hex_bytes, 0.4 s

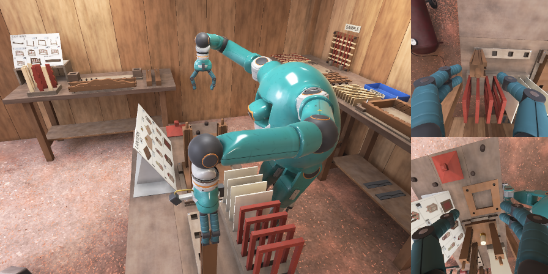R -15 475 1268, 0 100 -1, 100 0 5, 73, tips 0 -46 146, 12 45 146, -12 45 146. L -2 528 419, 0 100 1, -20 -1 98, 63, tips 0 41 145, 12 -40 147, -12 -40 146. Base. Camera 766, 0 53 85, 100 1 0

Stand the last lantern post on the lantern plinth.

8008008008008008006A58008008008008008008008008007FD7E18D37FB7F47FF7F5800800800800800800800800800800800800
